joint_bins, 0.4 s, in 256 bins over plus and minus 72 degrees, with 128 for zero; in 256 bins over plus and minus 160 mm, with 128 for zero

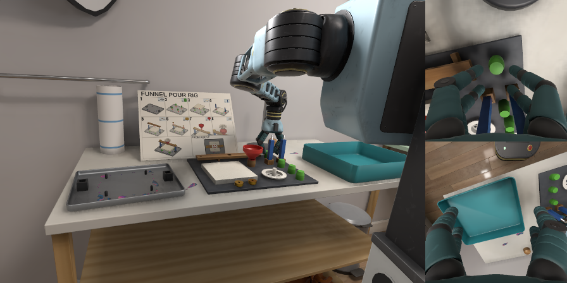R joints 109 54 -93 108 -75 98 146, 441 -209 289, 0 0 -100, 0 100 0, 112, tips 19 -66 131, 19 66 131, -19 66 131, -19 -66 131. L joints 81 12 -101 51 -89 74 -47, 587 103 50, 0 0 -100, 7 -100 0, 38, tips 19 27 131, 19 -27 131, -19 -27 131, -19 27 131. Torso joints 713. Base. Camera -390 389 338, 96 -4 -26, -3 -100 6

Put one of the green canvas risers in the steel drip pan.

128 128 128 128 128 128 128 255 128 128 128 128 128 128 128 128 128 128 128 128 127 127 128 126 128 127 127 87 128 128 128 128 128 128 128 128 128 128 128 128 128 128 128 128
